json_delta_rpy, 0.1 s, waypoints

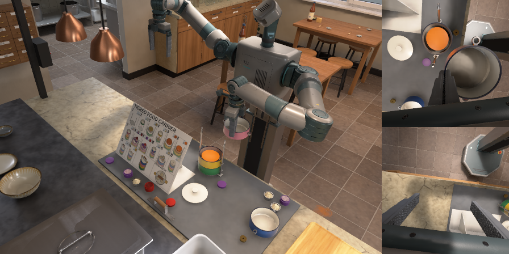R 335 -501 459, 0 0 -100, 0 100 0, 128. L 439 116 273, -6 0 -100, -96 -27 6, 2. Base. Camera 1393 709 1102, -60 -54 -59, -69 72 4

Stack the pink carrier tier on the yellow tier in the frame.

{"right": {"position": {"x": 0.1, "y": -0.2, "z": -0.1}, "rotation": {"roll": 0.0, "pitch": -0.1, "yaw": 0.0}}, "left": {"position": {"x": 37.9, "y": -45.6, "z": 24.3}, "rotation": {"roll": 0.3, "pitch": -3.6, "yaw": -0.4}, "grip": 0.00}, "base": {"forward": -0.1, "left": 0.4, "turn_left": 0.0}}
